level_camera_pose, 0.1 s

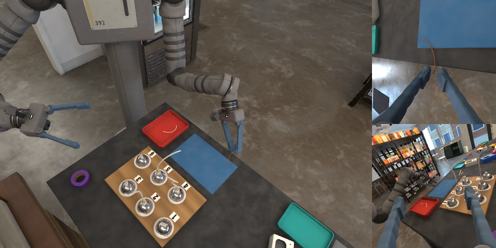R -312 577 450, 100 7 -4, -5 25 -97, 124. L 225 752 483, 20 77 -61, -51 61 60, 15. Camera 756, 3 78 63, 100 -4 0
R422644363600507496495525403124 L556688371520577439449561560015

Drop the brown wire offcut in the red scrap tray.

L557689370520576438449562560015
